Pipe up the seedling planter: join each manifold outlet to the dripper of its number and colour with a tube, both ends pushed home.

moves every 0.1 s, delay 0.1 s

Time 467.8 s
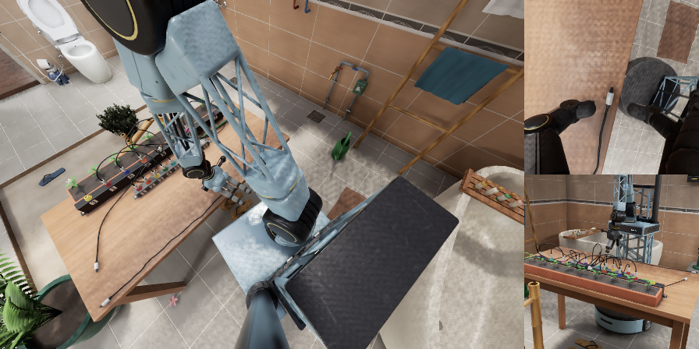C561 R454694342520597515584491447048t500463658i530625657m500535660r470624657e467515320

R499509500500504501500m500499500
R499518500500509501500t500504500m500495500
R500523499500512500500t500507500m500492500
R500522499500512500500t500510500m500490500
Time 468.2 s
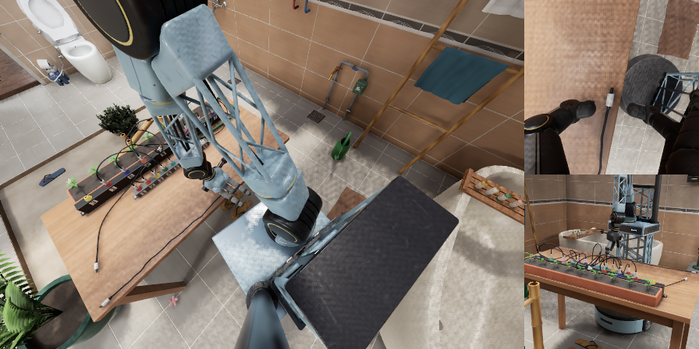C561 R454698342520597513581491442047t500464658i530625657m500534660r470624657e463518321

R500519499500507500500t500507500m500495500
R500515500m500495500
R500508500t500503500
Rt500501501m500497500
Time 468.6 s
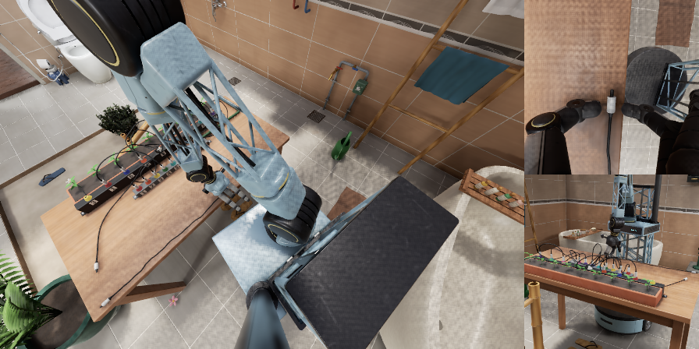C561 R454706342521597511574491434030t500473657i530625657m500525660r470624657e453524324

R501502499500500500500t500501501
Rt500499501m500497499
Rt500503499i500495504m500491496r500495504
Rt500508497i500493506m500484492r500493506
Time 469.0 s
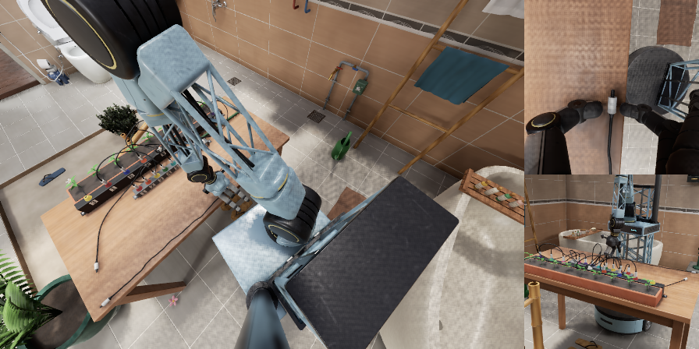C561 R454706342520597512574492433025t500474657i530625657m500522660r470624657e453525323

Rt500515493i500493506m500475486r500492506
Rt500522489i500492506m500469479r500492506
Ri500492506m500475484r500492506
Rt500521489i500492506m500474484r500492505
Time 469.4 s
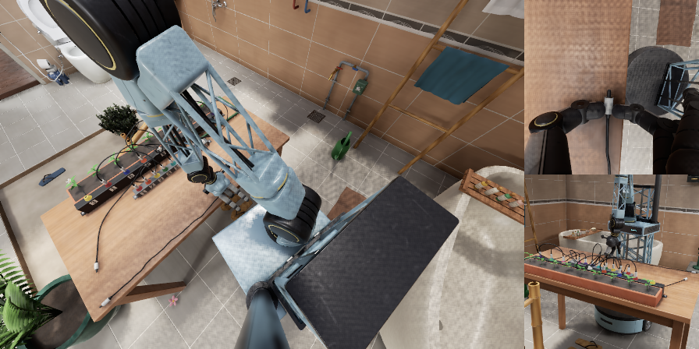C561 R454707342521597511574492434008t500479655i530617663m500510654r470616663e452525323

R501498500t500522487i500492505m500473481r500492505
R501495500t500524486i500492505m500469479r500492505
R501492500t500525484i500492505m500468476r500492505
R499487501i500492505m500466475r500492504
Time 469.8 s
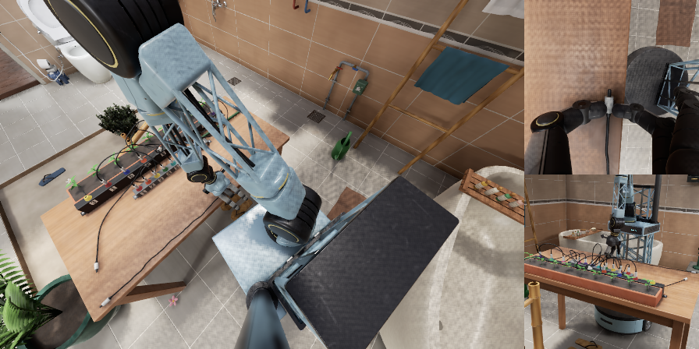C561 R454706342521597511574492434007t500481657i530607670m500511657r470607669e454524323

R496479508499501502500t500525483i500491504m500466473r500492504
R493473515499502504500i500494503r500493504
R493473517498503505500e540481507
R493477514497504507500i500497501m500466471r500497502
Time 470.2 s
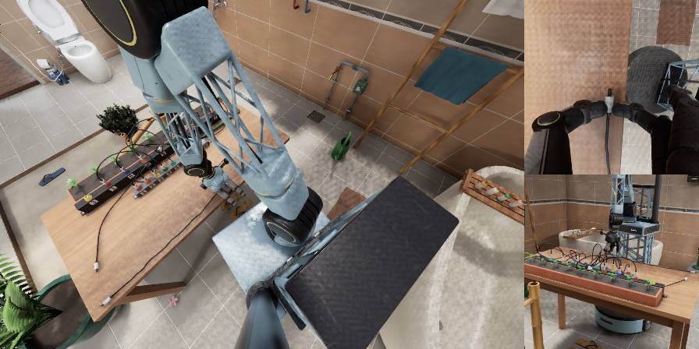C561 R453698345519598511574493433006t500481659i530597675m500510659r470598675e465518325

R493480513497504508500
R495480513497504509500
R495481512497505508500
R495482511497505508500
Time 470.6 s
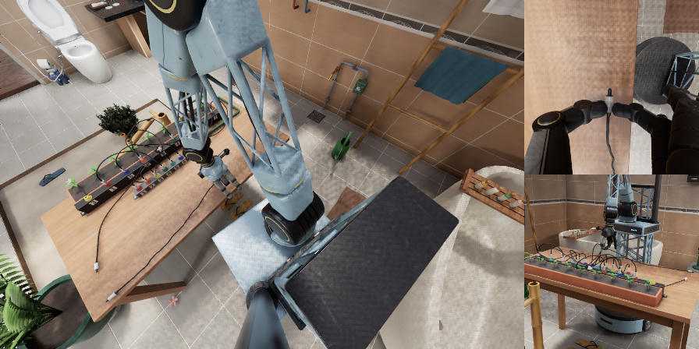C561 R449689350508599506570498429006t500481659i530594676m500510659r470595676e481512327

R495484511497504508500
R496485510497504508500
R495486510498504508500
R495486510498504508500
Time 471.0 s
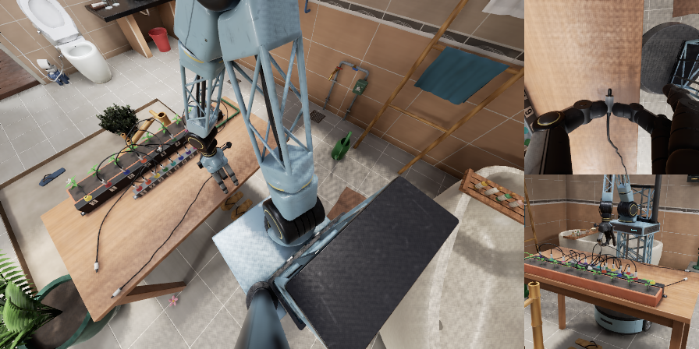C561 R447682355498600502565503424006t500481659i530594676m500510659r470595676e494508329

R495485510497504508500
R496485510497504508500
R496488509497503507500
R496491508498502506500
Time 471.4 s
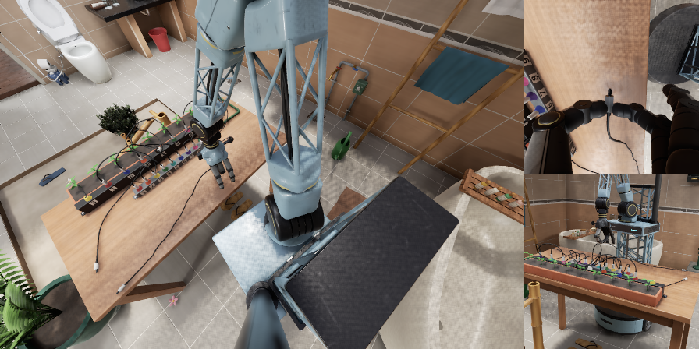C561 R445675359487599499560507420006t500481659i530594676m500510659r470595676e504507330

R497493508498502505500
R497493507498503505500
R497492506498503505500
R497492507498503506500
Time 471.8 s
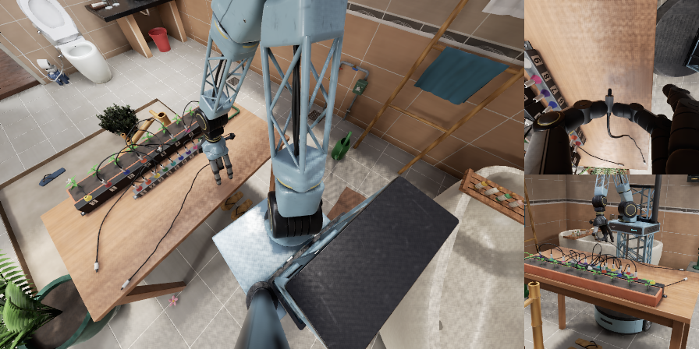C561 R443672362479598497556510418006t500481659i530594676m500510659r470595676e511507331

R497492507498503506500
R497492507498503506500
R496492507499502505500
R497492507499502505500
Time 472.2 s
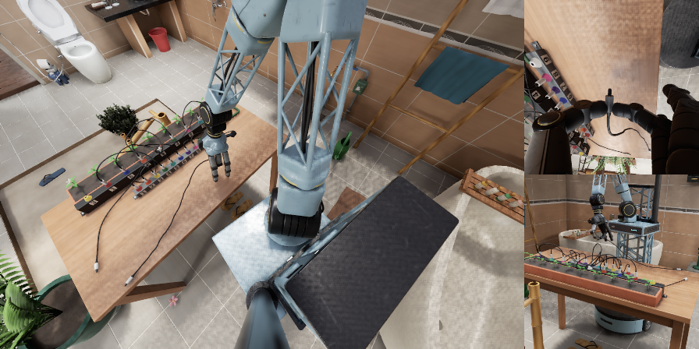C561 R442668365472596496552512415006t500481659i530594676m500510659r470595676e520508335

R496491510498503507500
R494489513497505509500
R493488516496505510500
R492488515496505511500
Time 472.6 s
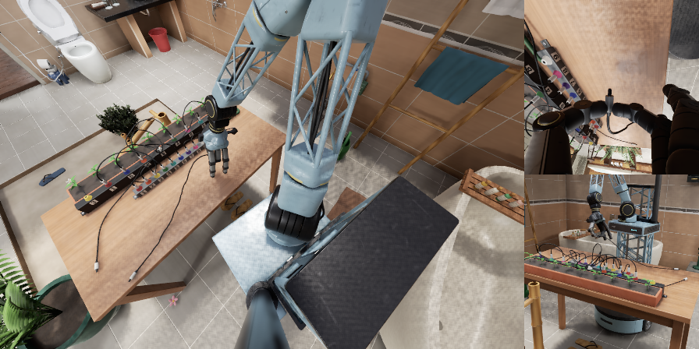C561 R440664369463593495547514413006t500481659i530594676m500510659r470595676e530510340

R493489515497505511500
R492488518497506512500
R488488522495507514500
R486488526495508516500
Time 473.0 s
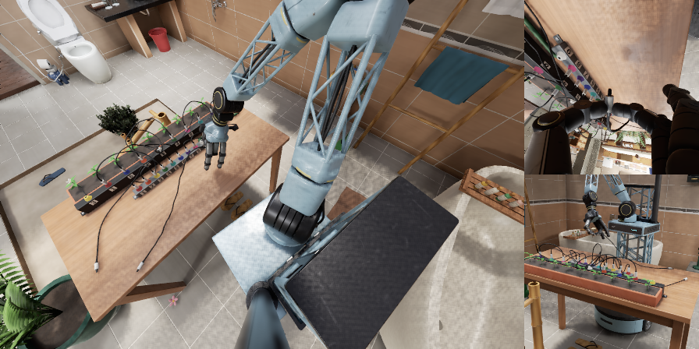C561 R436659375449586494538516409006t500481659i530594676m500510659r470595676e546517349

R487490527495508516500
R487493527495508516500
R486496527495508515500
R486498527495508515500
